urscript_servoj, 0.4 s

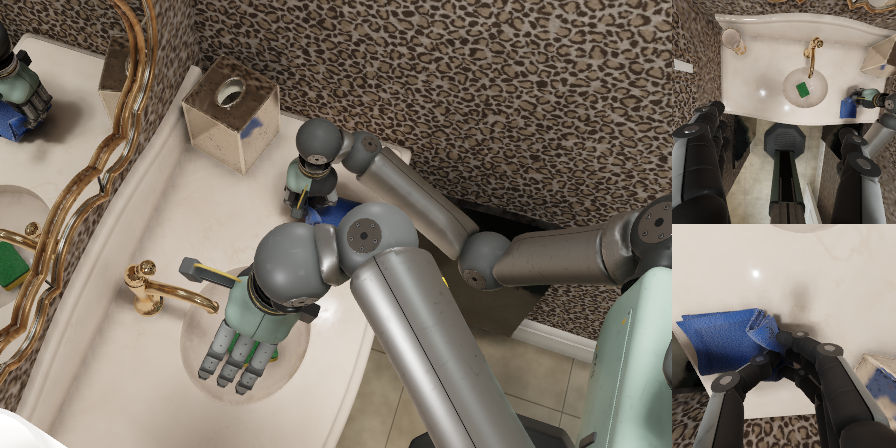R joints 34 0 21 76 -34 -108 11, 638 -322 933, 7 1 -100, 100 7 7, 5, tips 0 -13 145, 23 1 146, 0 9 147, -23 1 145. L joints 153 6 -128 76 -74 53 -119, 578 80 1426, 26 0 -97, 0 -100 0, 126, tips 0 76 145, 23 -74 147, 0 -74 147, -23 -74 147. Torso joints 836. Camera 423 346 2349, 10 -41 -91, -95 -31 4
servoj([0.5952, 0.0004, 0.3676, 1.3308, -0.5990, -1.8811, 0.1879]) # right
rq_move(245) # right
set_thumb([0.000, -0.013, 0.145]) # right
set_index([0.023, 0.001, 0.146]) # right
set_middle([0.000, 0.009, 0.147]) # right
set_ring([-0.023, 0.001, 0.145]) # right
servoj([2.6642, 0.1088, -2.2332, 1.3249, -1.2903, 0.9254, -2.0791]) # left
rq_move(0) # left
set_thumb([0.000, 0.076, 0.145]) # left
set_index([0.023, -0.074, 0.147]) # left
set_middle([0.000, -0.074, 0.147]) # left
set_ring([-0.023, -0.074, 0.147]) # left
set_torso([0.836])

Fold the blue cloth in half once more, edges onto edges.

servoj([0.4284, -0.0867, 0.4448, 1.6271, -0.6352, -1.8888, 0.1470]) # right
rq_move(255) # right
set_thumb([0.000, -0.005, 0.141]) # right
set_index([0.023, -0.002, 0.144]) # right
set_middle([0.000, 0.003, 0.145]) # right
set_ring([-0.023, -0.001, 0.144]) # right
servoj([2.6627, 0.1084, -2.2336, 1.3238, -1.2894, 0.9247, -2.0791]) # left
